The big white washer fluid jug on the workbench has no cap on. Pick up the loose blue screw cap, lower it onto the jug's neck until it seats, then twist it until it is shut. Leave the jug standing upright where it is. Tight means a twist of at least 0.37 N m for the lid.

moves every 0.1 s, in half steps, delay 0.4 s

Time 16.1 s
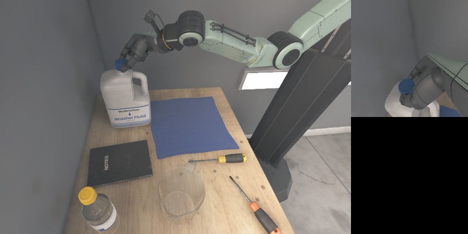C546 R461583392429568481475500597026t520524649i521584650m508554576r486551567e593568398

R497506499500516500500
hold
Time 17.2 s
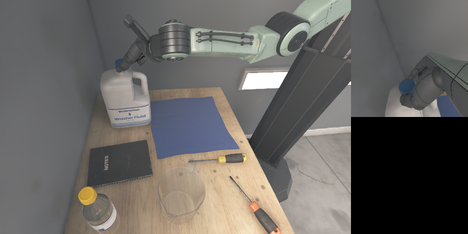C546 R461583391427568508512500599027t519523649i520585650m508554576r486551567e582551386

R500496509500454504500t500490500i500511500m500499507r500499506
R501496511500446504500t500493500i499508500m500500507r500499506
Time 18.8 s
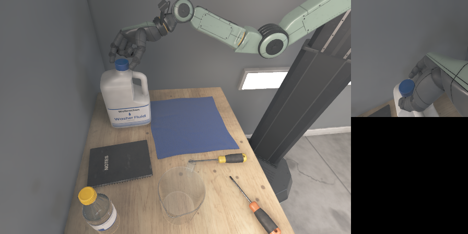C546 R459582393468564430409500541040t519516649i519597650m508553590r486549579e590568420

R497496499500482500500
hold
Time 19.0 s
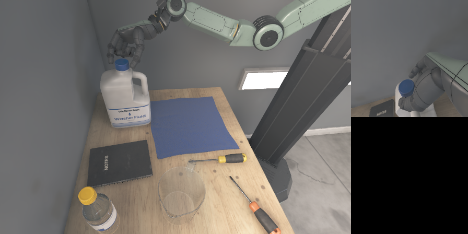C546 R459582393480563425403500525040t519516649i519597650m508553590r486549579e585562424

hold
R500500500500500500500
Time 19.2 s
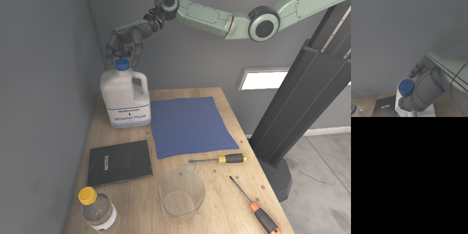C546 R459582393490562422401500512040t519516649i519597650m508553590r486549579e580556427

R500500500
Rt500503500i500497500
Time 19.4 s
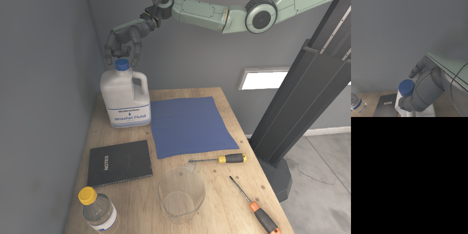C546 R459582393496562421400500504040t519516649i519597650m508553590r486549579e577550428

Rt500505500i500495500
hold
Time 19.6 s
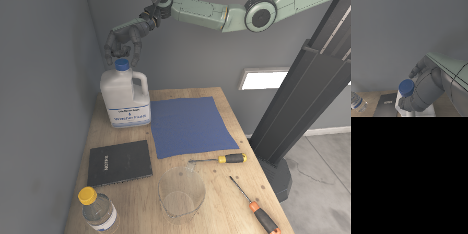C546 R459582393497562421400500504040t519516649i519597650m508553590r486549579e576550428

Rt500504500i500494500
Rt500504500i500494500
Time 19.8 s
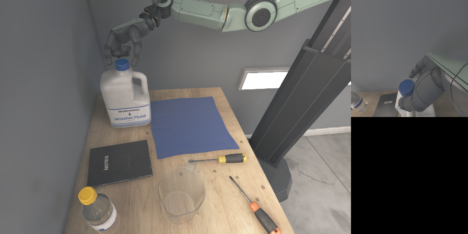C546 R459582393497562421400500504040t519516649i519597650m508553590r486549579e576550428

Rt500504500i500494500
Rt500504500i500494500
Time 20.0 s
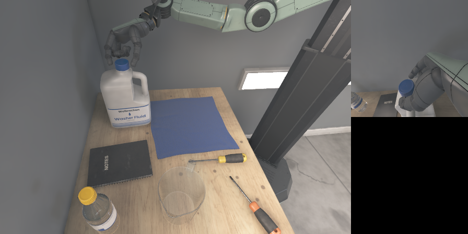C546 R459582393497562421400500504036t519518649i520594650m508553590r486549579e576550428

Rt500499500i500493500
Rt501505499i501493498m500500499
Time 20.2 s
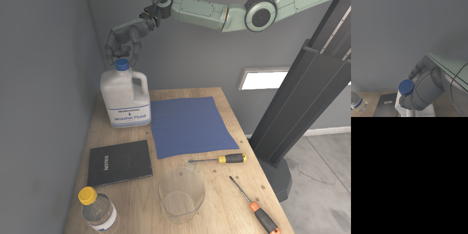C546 R459582393497562421400500504033t519520649i520592650m508553590r486549579e576550428

Rt501513498i502486497m500500496r500500497
Rt502522495i503480494
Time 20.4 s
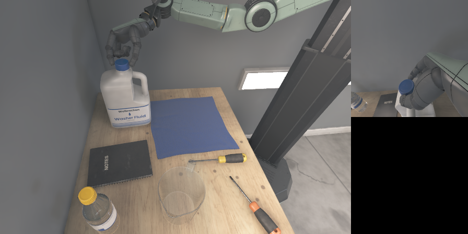C546 R459582393497562421400500504028t519523649i520588650m508553590r486549579e576550428

Rm500500496r500500496
R503500501500504500500t502521496i503479495m500500496r500500497
R503500501500516500500m500500496r500500497
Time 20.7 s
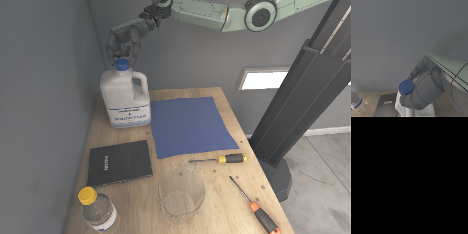C546 R459582393497562421400500504027t519523649i520585650m508553589r486549579e576550428

R504502500500528500500m500500496r500500497
R508502498500536500500m500500496r500501497
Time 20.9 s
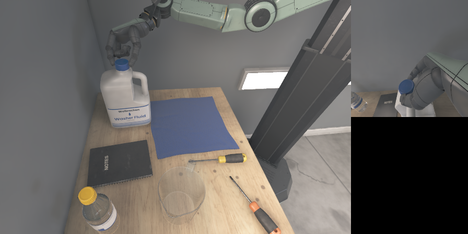C546 R459582393497562421400500504025t519525648i520585650m508553586r486549577e576550428

R510504497500540500500
R507504496500544500500m500500497r500501497
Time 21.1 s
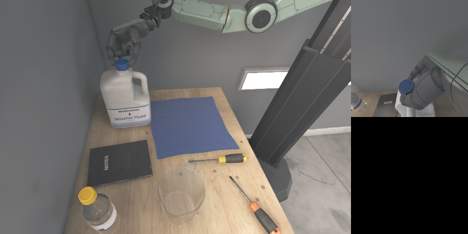C546 R459582393495562422400500507025t520525648i520584650m508553584r486549575e577551428

R509504495500548500500m500501497r500501497
R508504494500548500500
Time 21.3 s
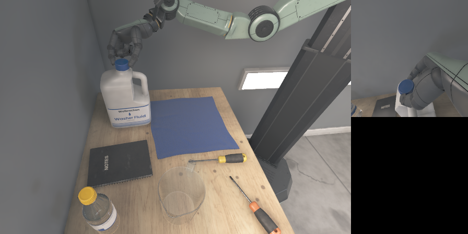C546 R459582393485562423402500519025t520524649i520584650m508553581r487549573e581557426

R506504495500546500500
R506504495500544500500m500500499r500501498
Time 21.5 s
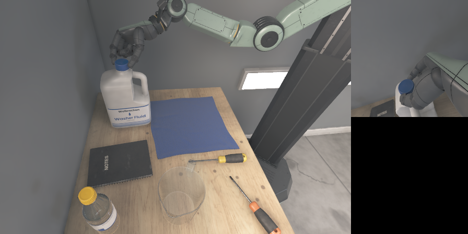C546 R459582393476562425405500530025t520525649i520584650m508553579r486550571e587565423

R505504493500544500500
R504504494500546500500
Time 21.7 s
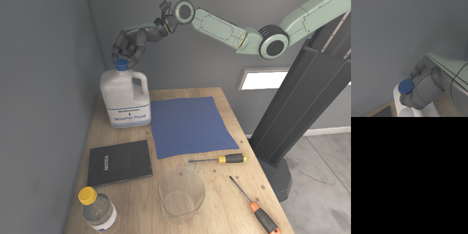C546 R460582393460562432414500551025t520525649i520584650m508553577r486550569e592570419

R503504492502548499500
R503504492502550499500
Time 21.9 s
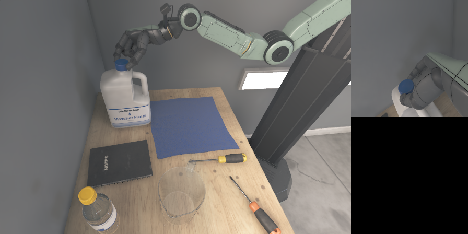C546 R460582393449562440424500565026t520524649i520584650m508554576r486551569e596574415

R502504490502554499500
R501504488501556497500
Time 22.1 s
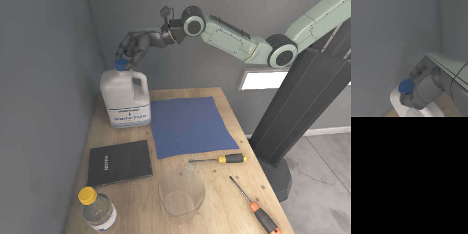C546 R460582393440561449436500577026t520524649i520584650m508554576r486551567e598575411

R499504489501554497500
R497504490502552499500
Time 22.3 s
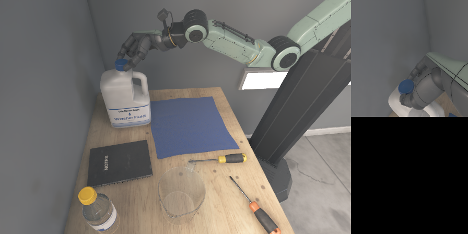C546 R461582393431561461451500587026t520524649i520584650m508554576r486551567e599575406

R498504492502546499500
R496504493501540497500
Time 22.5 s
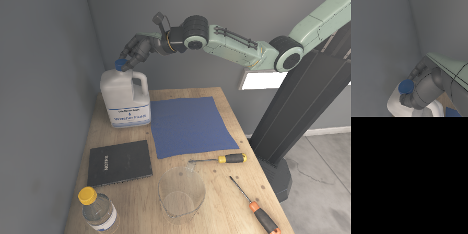C546 R461582392425561476469500595026t520524649i520584650m508554576r486551567e597573401

R495502496501528497500
R497502499500514500500
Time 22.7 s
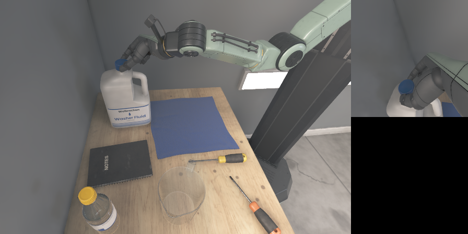C546 R461582392422561491489501599026t520524649i520584650m508554576r486551567e593568395

hold
R496502502501500497500
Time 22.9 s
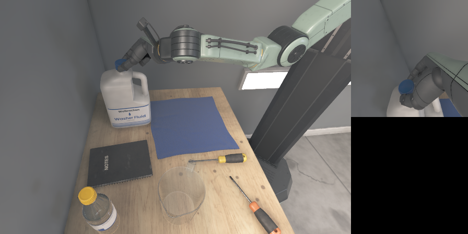C546 R461582392421561501501500600026t520524649i520584650m508554576r486551567e589561390

hold
hold
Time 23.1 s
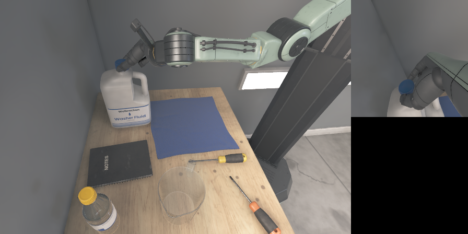C546 R461582391422561511514500599026t519524649i520584650m508554576r486551567e584554386

Rt501511498i501490498
R496500502t499500500i500499500
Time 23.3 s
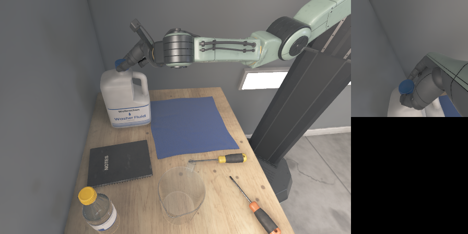C546 R461582391421561511515500599026t519524649i520584650m508554576r486551567e584554386

Rt500499500i500501500
R496500502
R498500501500492500500t501500500i500501500
R499500503500480500500t501500500i500501500
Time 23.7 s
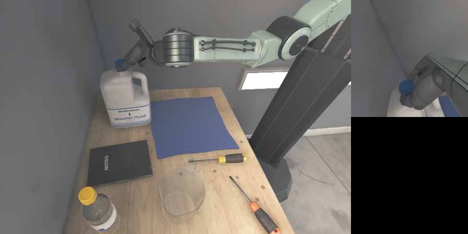C546 R461582391422561511514500599026t519524649i520584650m508554576r486551567e584553386

R499500507500470500500t501496500i500505500m500500501r500500501
R500500509500462500500t500493500i500510500m500499506r500498506
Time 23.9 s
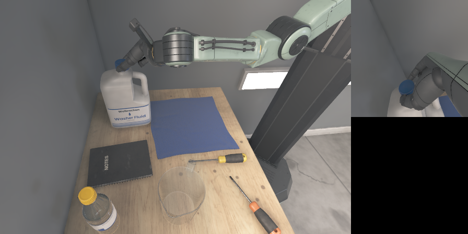C546 R461582391422561511514500599028t518522649i520585650m508554576r486551567e584553386

R500500509500452500500t500492500m500500507r500497508
R498500510500444500500t500496500m500500507r500497508
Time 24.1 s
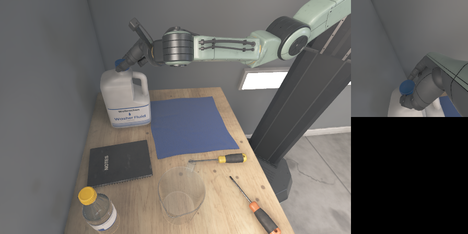C546 R461582391422561509512500599029t519522649i520586650m508554576r486551567e584555386

R498500510498442501500t501500500m500500507r500499507
R498500510498444501500t500502500m500499506
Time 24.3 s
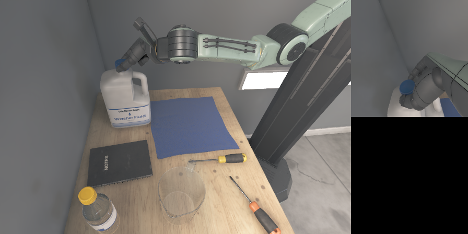C546 R460582392421562501501500600031t519521649i520587650m508554576r486551567e588561390

R496500509501448502500m500499505
R495498507499452503500r500500501
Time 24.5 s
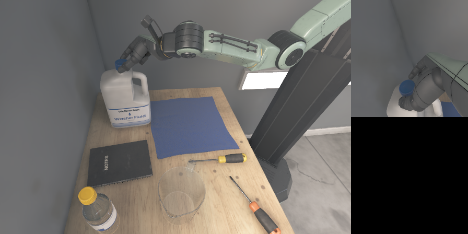C546 R460582392423562487484500599039t519516649i520595650m508553581r486549572e593567395

R496500505498454501500r500500501
R494500505500454500500
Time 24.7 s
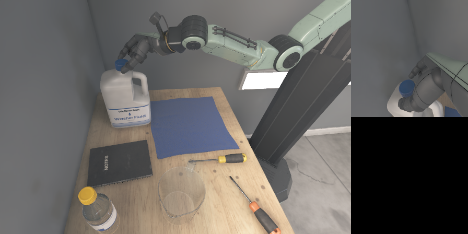C546 R460582392428562470463500593041t519515649i520596650m508553585r487548577e597572401

R494500505500454500500
R494500505497454499500
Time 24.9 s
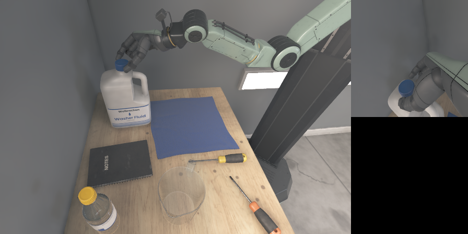C546 R460582393433562460449500586040t520516649i520596650m508552588r486548579e598575406

R493500504497452499500
R491500505500450500500
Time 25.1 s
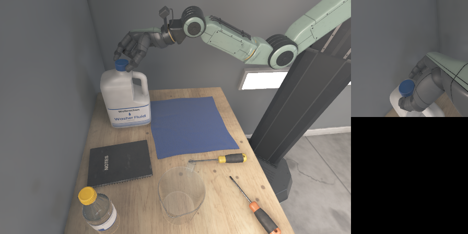C546 R460582393440562449435500576039t519516649i520596650m508552589r486548579e598575411

R491498505500452500500
R493498504497458499500
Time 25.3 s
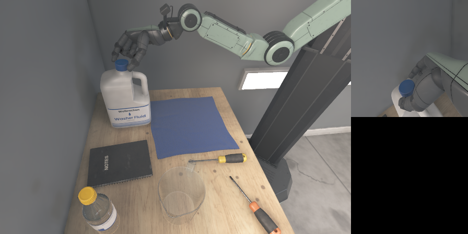C546 R460582393453562438420499560039t519516649i520596650m508552590r486548580e596573415

R494500501497462499500
R496498500500466500500
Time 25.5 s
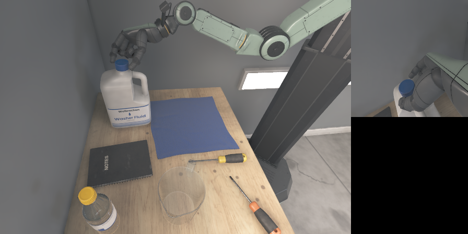C546 R460582393465562430411500545039t519516649i520596650m508552590r486548580e592570419

R497496499500474500500
hold
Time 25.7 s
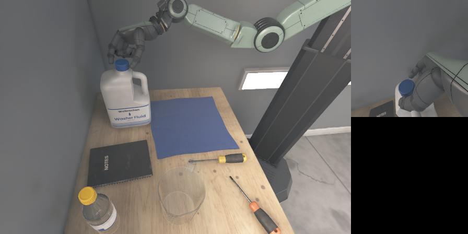C546 R459582393478562425404500528039t519516649i520596650m508552590r486548580e586564423

R500500500502496499500
hold
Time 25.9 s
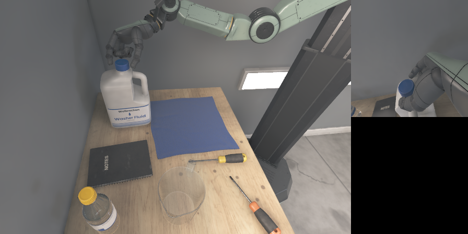C546 R459583393489561422401500514039t519516649i520596650m508552590r486548580e581557426

R502498499500500500500
hold
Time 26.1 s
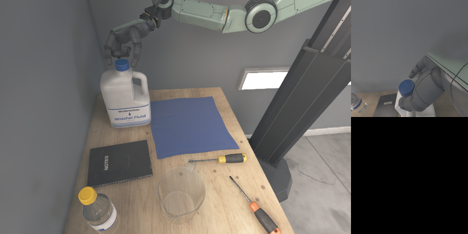C546 R459582393496561421400499505039t519516649i520596650m508552590r486548580e576549429

hold
Rt500502500i500498500
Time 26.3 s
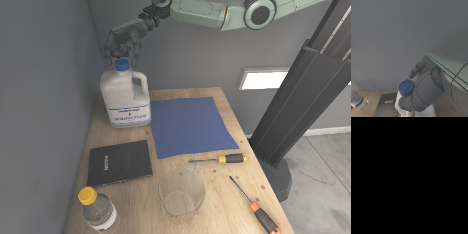C546 R459582393499562421400500502039t519516649i520596650m508552590r486548580e575548429

Rt500505500i500495500
R500500500
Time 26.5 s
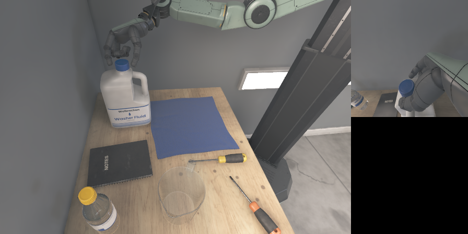C546 R459582393499562421400500501039t519516649i520596650m508552590r486548580e575547429

Rt500504500i500495500
Rt500504500i500494500
Rt500504500i500494500
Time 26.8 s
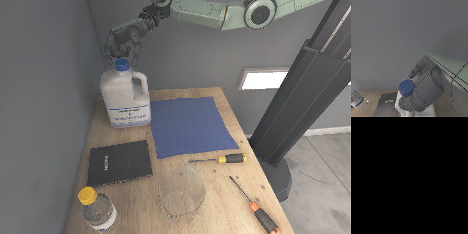C546 R459582393499562421400500502039t519516649i520596650m508552590r486548580e575548429

Rt500504500i500494500
Rt500499500i500494500
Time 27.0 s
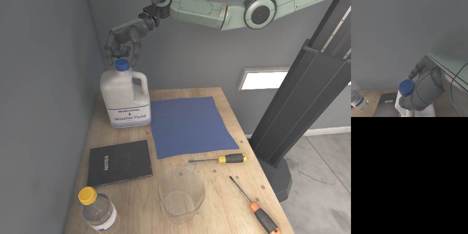C546 R459582393499562421400500502033t519520649i520592650m508552590r486548580e575548429

Rt501508498i501491498m500500499r500500499
Rt502520496i503480495m500500497r500500497
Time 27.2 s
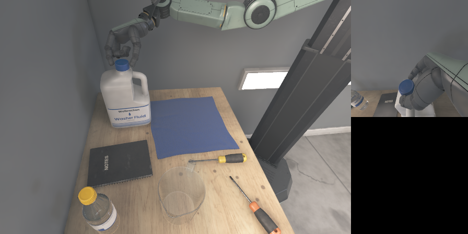C546 R459582393499562421400500502030t519522649i520590650m508552590r486548580e575547429

Rt503532492i505470491m500499496r500500496
Rt503532491i505470490m500500496
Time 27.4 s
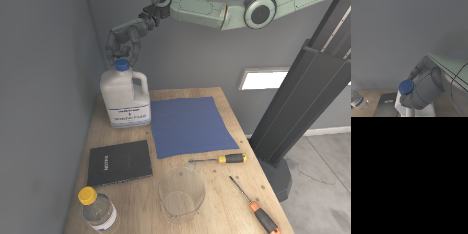C546 R459582393499562421400500502027t519523649i520587650m508552590r486548580e575547429

R502500499500504500500t503533491i505469490m500500496r500500497
R504500498500514500500m500500496r500500497
R506502499500524500500m500500496r500500497
